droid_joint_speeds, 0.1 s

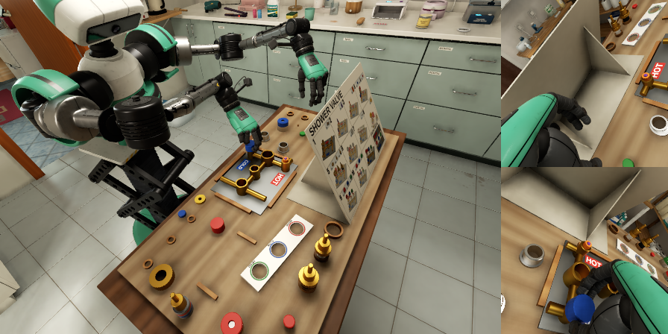R joints 105 5 -101 98 61 -98 121, 470 67 78, 0 0 -100, 88 -47 0, 34, tips 14 21 124, 24 70 126, 5 71 125, -10 43 56, -22 42 51. L joints 84 46 -55 78 86 -75 -19, 633 221 187, 0 -1 -100, -71 71 -1, 47, tips 15 -16 125, 24 -78 125, 6 -78 125, -10 -40 66, -21 -39 60. Torso joints 203. Base. Camera 737 -546 604, -30 66 -69, 94 34 -8

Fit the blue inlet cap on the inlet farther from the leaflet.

[0.06, 0.66, -0.06, 0.60, -0.40, 1.15, -1.53, 0.53, 0.002, -0.016, 0.000, -0.004, 0.039, 0.000, 0.005, 0.031, 0.001, 0.001, -0.001, 0.020, -0.004, -0.015, 0.026, 0.00, 0.02, 0.00, 0.03, 0.00, 0.00, 0.01, 0.51, 0.000, 0.000, 0.000, 0.000, 0.000, 0.000, 0.000, 0.000, 0.000, 0.000, 0.000, 0.000, 0.000, 0.000, 0.000, 0.000, 0.000, 0.000, 0.00]
